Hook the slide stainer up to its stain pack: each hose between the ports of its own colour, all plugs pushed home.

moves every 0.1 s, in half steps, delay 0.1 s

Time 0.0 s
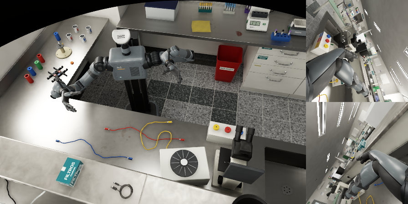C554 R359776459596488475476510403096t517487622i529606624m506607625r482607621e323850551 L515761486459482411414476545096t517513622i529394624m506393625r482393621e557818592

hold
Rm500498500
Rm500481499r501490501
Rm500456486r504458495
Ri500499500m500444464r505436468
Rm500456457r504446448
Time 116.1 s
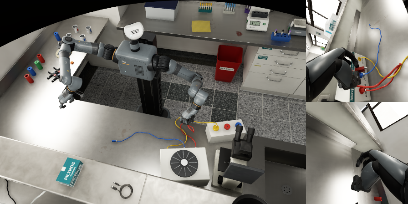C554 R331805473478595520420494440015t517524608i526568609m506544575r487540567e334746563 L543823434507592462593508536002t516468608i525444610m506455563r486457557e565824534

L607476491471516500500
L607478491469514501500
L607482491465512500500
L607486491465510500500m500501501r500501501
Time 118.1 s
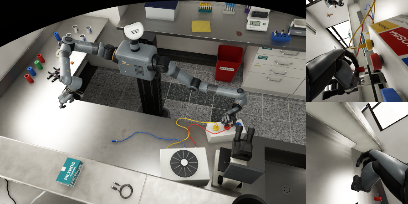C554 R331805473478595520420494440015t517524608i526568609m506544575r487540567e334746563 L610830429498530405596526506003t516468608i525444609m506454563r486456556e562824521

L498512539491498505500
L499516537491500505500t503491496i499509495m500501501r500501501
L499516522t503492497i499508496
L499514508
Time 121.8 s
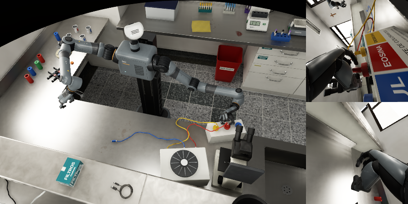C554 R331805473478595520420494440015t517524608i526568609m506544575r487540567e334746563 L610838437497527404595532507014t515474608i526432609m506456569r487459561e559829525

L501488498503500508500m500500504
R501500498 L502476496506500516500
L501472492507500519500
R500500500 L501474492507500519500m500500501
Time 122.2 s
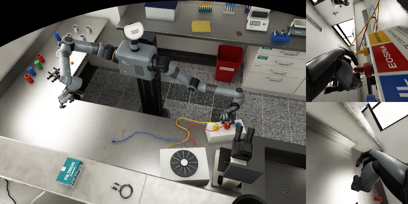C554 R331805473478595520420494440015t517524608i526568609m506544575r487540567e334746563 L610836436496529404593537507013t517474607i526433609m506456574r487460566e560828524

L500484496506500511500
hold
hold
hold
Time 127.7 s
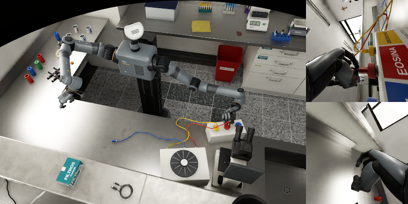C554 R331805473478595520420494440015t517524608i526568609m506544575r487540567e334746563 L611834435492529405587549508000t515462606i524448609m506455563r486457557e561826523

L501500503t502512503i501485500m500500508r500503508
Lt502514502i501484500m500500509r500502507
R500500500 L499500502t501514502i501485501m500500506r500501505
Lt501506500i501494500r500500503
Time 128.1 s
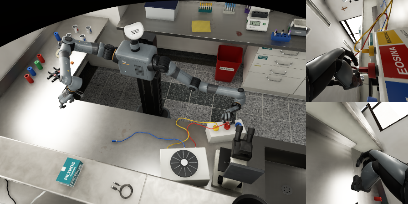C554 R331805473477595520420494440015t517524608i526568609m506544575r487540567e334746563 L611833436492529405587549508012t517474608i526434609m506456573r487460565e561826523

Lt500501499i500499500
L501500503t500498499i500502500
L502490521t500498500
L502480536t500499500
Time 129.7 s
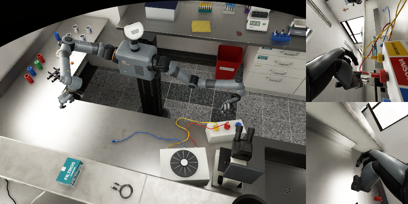C554 R331805473478595520420494440015t517524608i526568609m506544575r487540567e334746563 L612825451493530405587549508011t518473607i526435609m506456575r487460567e560830532

L498452574509492495500t500498500i500505500
L503460571513486491500t500498500i500505500
L512480562516480488500t500498500i500505500e492504562
L520506544519476487500t500497500i500505500e489506554
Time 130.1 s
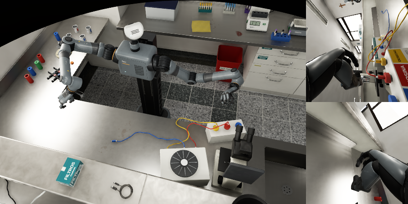C554 R331805473478595520420494440015t517524608i526568609m506544575r487540567e334746563 L613817466503538407588543520005t518470608i525441609m506456575r487460567e558832543

L525528527517472486500t500497500i500505500
L530548511513470486500t500496500i500505500
L535564500508470486500t500496500i500505500
L537578490503468488500t500496500
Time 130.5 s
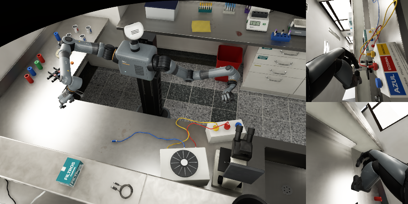C554 R331805473478595520420494440015t517524608i526568609m506544575r487540567e334746563 L619824471526547415585531543000t518467608i525447609m506456575r487460567e555835552

L540586483497468492500t500496500
L541592477489470495500t500496500i500501500
L540594474485470500500t500495500
L539594472480472504500t500495500
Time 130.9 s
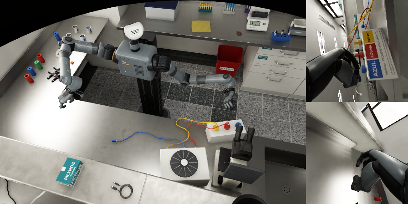C554 R331805473478595520420494440015t517524608i526568609m506544575r487540567e334746563 L629843468546542422575529560000t518463608i524449609m506456575r487460567e547842550

L536588473474476508500t500499499i500502499
L530578476475480511500t500498498i500503498m500500497r500500498
L525564478478482510500r500500497
L519538478486488507500m500500497
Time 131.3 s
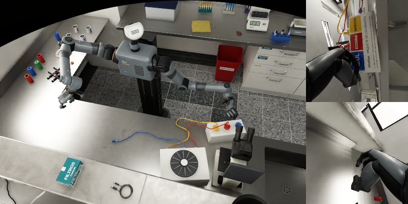C554 R331805473478595520420494440015t517524608i526568609m506544575r487540567e334746563 L636861462557532424562544565000t517461608i524450609m506456574r487460566e543846540

L514518473492494503500m500500497r500500497
L509504471497498501500m500500497
L506502472r500499498
L507498475
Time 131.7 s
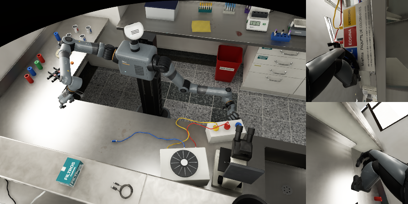C554 R331805473478595520420494440015t517524608i526568609m506544575r487540567e334746563 L639865457559530425558549565000t517461607i524450608m506456570r487460563e544845534

L508500473r500499499
R501500498 L508500467
L507500464
R499502497 L506500463t501498499
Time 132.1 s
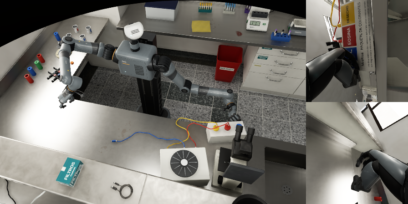C554 R331805474478595520420494440015t517524608i526568609m506544575r487540567e334746563 L641864452559530425558549565000t517462607i524452608m506456569r487459561e546843531

L505500465i500499500
L505500465
L506500463t500498499
L507500466
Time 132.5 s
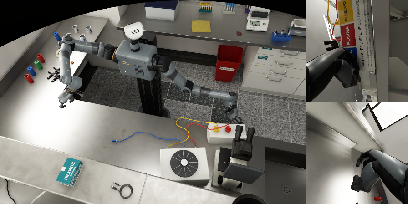C554 R331805474477595520420494440015t517524608i526568609m506544575r487540567e334746563 L642864447559529425558549565000t517462607i524451608m506456569r487459561e549840528

L506500468
hold
hold
L501500494
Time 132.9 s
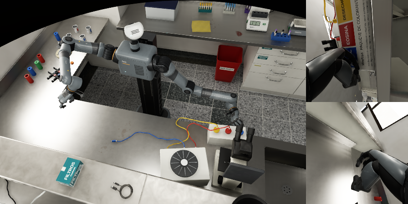C554 R331805474478595520420494440015t517524608i526568609m506544575r487540567e334746564 L643865442559530425558549565000t516462607i524451608m506456569r487459561e551838524

R502500496 L502500496
hold
hold
L494490519
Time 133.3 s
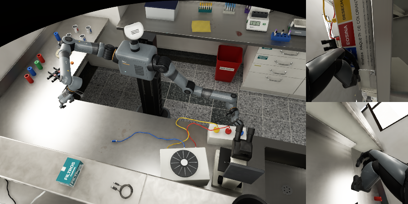C554 R331805473478595520420494440015t517524608i526568609m506544575r487540567e334746563 L643865442559530425558549565000t516462607i524450608m506456569r487459561e552837524

L488482543
L484478554
L486474551
L488458536t500502500i500496500m500500501r500501501
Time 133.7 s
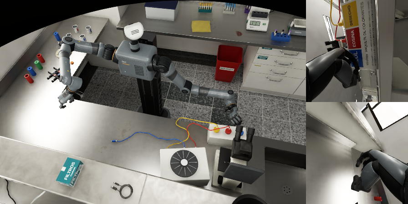C554 R331805474478595520420494440015t517524608i526568609m506544575r487540567e334746563 L640860452559530425558549565000t516461607i524450608m506456569r487459561e546843531

R500500500 L487440520501502503500t500509501i501488501m500500504r500501503
L475422506506506505500t501514502i502483501m500500505r500501505
L462412503509510509500t500513502i501485501
L445408500514514513500t501507500i501492500m500500502
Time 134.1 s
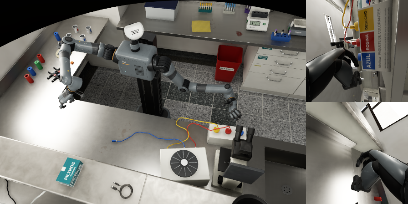C554 R331805473477595520420494440015t517524608i526568609m506544575r487540567e334746563 L636847454556534425558548565008t517471608i525437609m506456573r487460565e544845536

L433418498518518514500m500500501
L424430494521520516500
L421442491522522519500
L415452488524522520500
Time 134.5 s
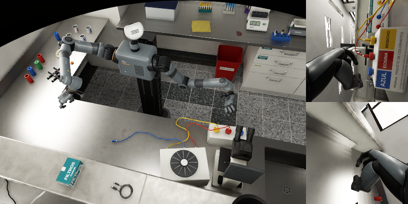C554 R331805473478595520420494440015t517524608i526568609m506544575r487540567e334746563 L619829454539552424562546564015t518475608i526432609m506456575r487460566e546843545

L414460487527520519500
L410466486528520517500
L408470485528520517500
L404476483528518517500
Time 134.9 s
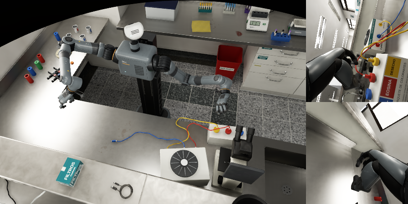C554 R331805473477595520420494440015t517524608i526568609m506544575r487540567e334746563 L601823451523569431565541564015t518475608i526432609m506456575r487460566e549840547

L401480482528516517500
L399484481528516517500
L398488483528514515500
L398492483527512512500
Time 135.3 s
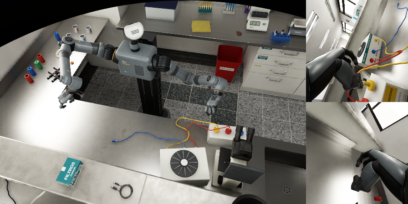C554 R331805473477595520420494440015t517524608i526568609m506544575r487540567e334746563 L579819448507584446568536564015t518475608i526432609m506456575r487460566e554837547

L398494483527510512500
L399496481527510512500
L397498480526508511500
L397502480525506509500
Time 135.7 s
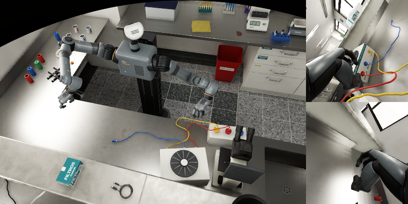C554 R331805473477595520420494440015t517524608i526568609m506544575r487540567e334746563 L556818444496593464570528565015t518475608i526432609m506456575r487460566e558833543

L396504482525504509500
L396506482523502508500
L396508482523502508500
L396510482521500507500
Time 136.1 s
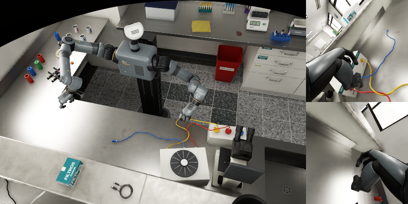C554 R331805473477595520420494440015t517524608i526568609m506544575r487540567e334746563 L530820440489598485571519568015t518475608i526432609m506456575r487460566e561829534

L398512483522498505500
L398514483520496505500
L396514482517494506500
L397516485517492506500
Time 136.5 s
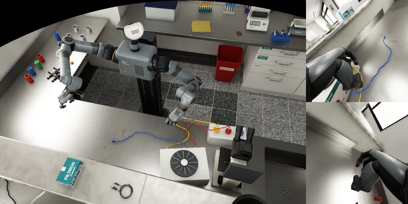C554 R331805473477595520420494440015t517524608i526568609m506544575r487540567e334746563 L508823437486599500568510572015t518475608i526432609m506456575r487460566e562825523

L397518485517490506500
L398520483515488505500
L398522483515488505500
L397524485514486504500e469500438
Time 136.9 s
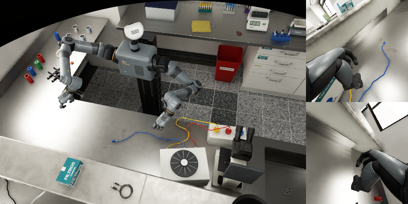C554 R331805473477595520420494440015t517524608i526568609m506544575r487540567e334746563 L488826434483598511563503578015t518475608i526432609m506456575r487460566e561822513

L397524485511484505500e459508440
L399526485511482505500
L398528487511480505500
L398530487508478506500
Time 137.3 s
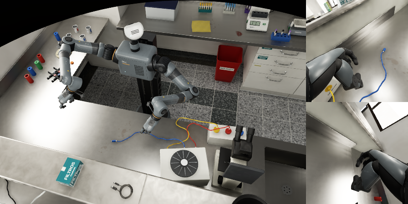C554 R331805473477595520420494440015t517524608i526568609m506544575r487540567e334746563 L466832431479596518553495585015t518475608i526432609m506456575r487460566e553822499

L398532487508476506500
L399534490506474505500
L401536491506472507500
L402540493503470508500
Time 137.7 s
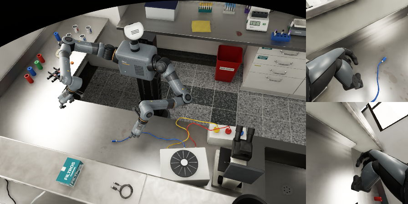C554 R331805473477595520420494440015t517524608i526568609m506544575r487540567e334746563 L444839429473594520537491592015t518475608i526432609m506456575r487460566e539827489

L403542496501470507500
L404546499501468507500
L407552502500466509500
L412560506499466508500
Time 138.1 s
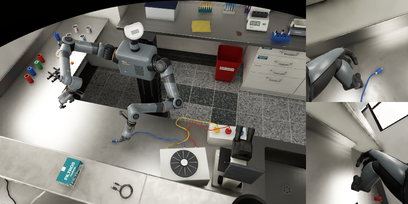C554 R331805473477595520420494440015t517524608i526568609m506544575r487540567e334746563 L423849428464592515516490598015t518475608i526432609m506456575r487460566e523833486

L418566511497466507500
L438568520494470508500
L459568528495476506500
L484556526496486505500
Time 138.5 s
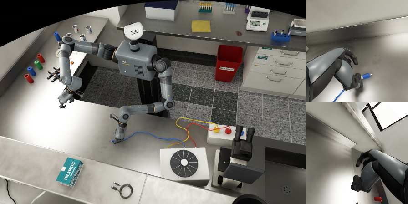C554 R330805473478595520420494440015t517524608i526568609m506544575r487540567e334746563 L408863431457590504493492599015t518475608i526432609m506456575r487460566e508840490

L501540522498494504500
L505522513
L502506505500500500500
hold
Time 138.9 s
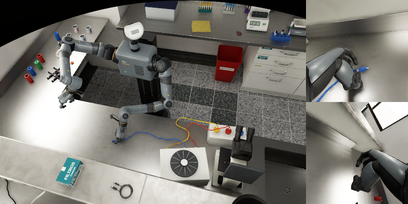C554 R331805473478595520420494440015t517524608i526568609m506544575r487540567e334746563 L407870435455590501489493599015t518475608i526432609m506456575r487460566e507844495

hold
L493518490499498497500e493494492
L488534484498498495500
L489538486
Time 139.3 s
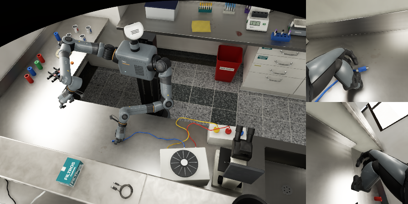C554 R331805473478595520420494440015t517524608i526568609m506544575r487540567e334746563 L406873433457590500488494599015t518475608i526432609m506456575r487460566e507844495

L494532493
L500518500500500500500
hold
Lt500497500i500503500
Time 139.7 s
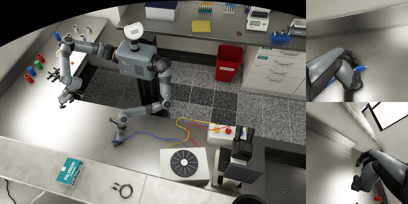C554 R331805473478595520420494440015t517524608i526568609m506544575r487540567e334746563 L405878432458591500488494599014t518475607i526432609m506456575r487460566e505844495

Lt499495500i499505500
hold
Li499505500
Li500505500
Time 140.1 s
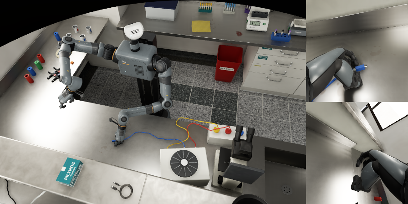C554 R331805473478595520420494440015t517524608i526568609m506544575r487540567e334746563 L405878432458591500488494599008t518471607i525437609m506456575r487460566e505844495

Li500505500
Lt500498500i500505500
Lt500501500i500502499
Lt500497499i500504498m500500498r500500498
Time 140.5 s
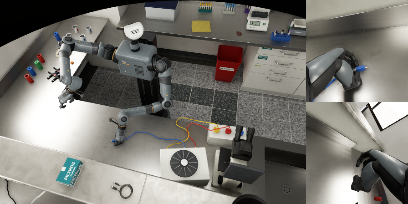C554 R331805473478595520420494440015t517524608i526568609m506544575r487540567e334746563 L405878432458591500488494599005t518470607i525441610m506456575r487460566e505844495

Lt500494498i499506496m500500497r500500497
hold
Lm500500497r500500497
Li500506498m500500497r500500497
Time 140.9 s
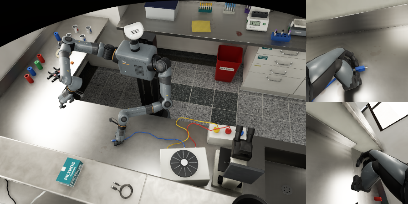C554 R331805473478595520420494440015t517524608i526568609m506544575r487540567e334746563 L405878432458591500488494599004t517469607i525442608m506456572r487460564e505844495

Lm500500497
Lm500500497r500500497
Lt501493498i499507496m500500497
L500496500t502487495i499512493m500500497r500499498
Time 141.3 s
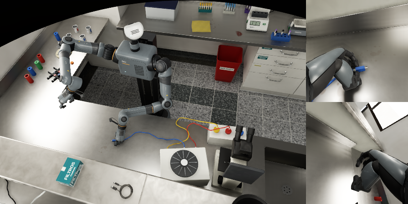C554 R331805473478595520420494440015t517524608i526568609m506544575r487540567e334746563 L405878432458591500488494599004t517469607i525442609m506456568r487460560e505844495

L500490500t503484493i499515491m500500497r500499498
L500482500t503486494i499513493r500499498
L500476500t503490496i499509495m500499498r500499498
L498470499t503493498i500507497m500499498
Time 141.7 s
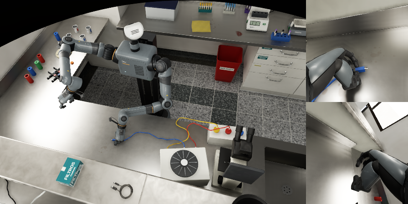C554 R331805473478595520420494440015t517524608i526568609m506544575r487540567e334746563 L406876432458591500488494599002t516468607i525444609m506456565r487459558e505844495

L500470500t503493497r500499499
L500480500r500499499
hold
hold
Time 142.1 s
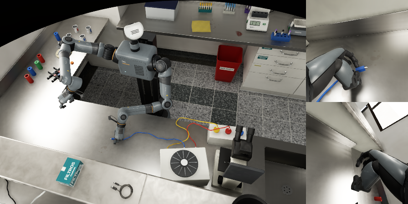C554 R331805473478595520420494440015t517524608i526568609m506544575r487540567e334746563 L405871432458591500488494599002t517468607i525443609m506455563r486457556e505843494

hold
hold
L520480489501504498500
L544458480502508496500e535484481
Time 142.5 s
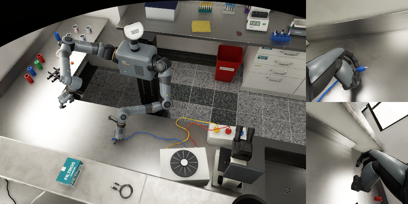C554 R331805473478595520420494440015t517524608i526568609m506544575r487540567e334746563 L406870432458591500488494599003t517468607i525443609m506455563r486457556e504843494

L568446476501514492500t501492496i499508495e554478478
L583444476500520489500t501493497i499507496e564474478
L590446481501526487500e574468483
L593448483501528487500t502492496
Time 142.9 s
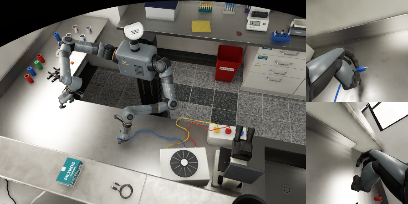C554 R331805473478595520420494440015t517524608i526568609m506544575r487540567e334746563 L421859427464593505500494600002t517468607i525443609m506455563r486457556e515839490

L594450485499530487500t502490495i499509494
L595452488499532487500t502491496i499508495
L597454489498532486500t502490496i499509494
L598456491498532486500t502488495i499511493
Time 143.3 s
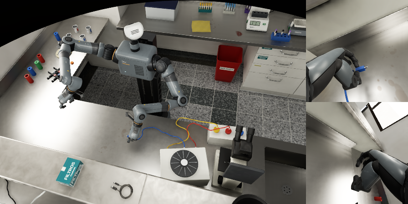C554 R331805473478595520420494440015t517524608i526568609m506544575r487540567e334746563 L442848424475596512522494597002t517468607i525443609m506455563r486457556e532831488

L597458493497530488500t502489495i499510494
L599460494495530487500t502492496i500508495
L599462494492530488500t502493497i500507496
L601460495492530490500t502491496i499508495
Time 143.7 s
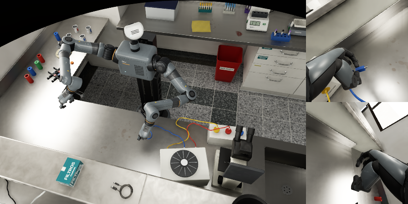C554 R331805473478595520420494440015t517524608i526568609m506544575r487540567e334746563 L467839423489599511545495589002t517468607i525443609m506455563r486457556e550819494

L603462496492530490500t502492497
L602464498492530490500t502493497i500507496
L600466497491528491500t502491496i500508495
L602466498488526492500t502489495i499510494
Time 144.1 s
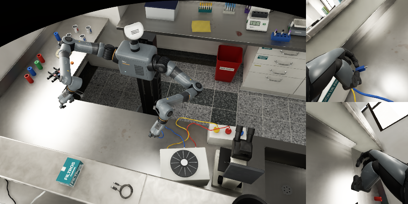C554 R331805473478595520420494440015t517524608i526568609m506544575r487540567e334746563 L486831422496600506561497579002t517468607i525443609m506455563r486457556e559813500

L603468500488526492500t502488495i499511493
L603468500486524492500t503486494i499513492
L606468499484522493500t503484493i499514491
L606472499485522495500t503484492i499515490
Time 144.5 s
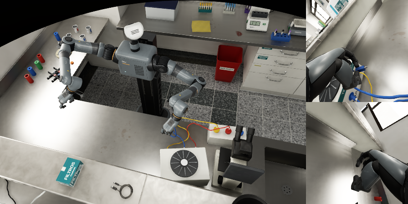C554 R331805473478595520420494440015t517524608i526568609m506544575r487540567e334746563 L509824421501600496575502566002t517468607i525443609m506455563r486457556e566810510

L605472501483520494500
L605474501481518494500
L607474502481516494500
L607476502480514495500
